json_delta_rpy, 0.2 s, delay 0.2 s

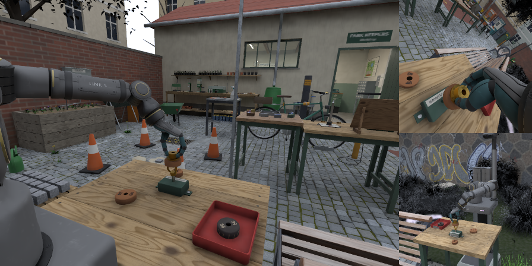R 523 8 136, 0 3 -100, 32 -95 -3, 23, tips 12 22 104, 19 58 105, 4 58 105. Base. Camera 0 -298 361, 90 36 -25, 38 -92 2

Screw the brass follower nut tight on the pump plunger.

{"arm": {"position": {"x": 0.0, "y": -0.6, "z": 0.2}, "rotation": {"roll": -0.1, "pitch": 0.3, "yaw": -22.3}, "grip": 0.11}}
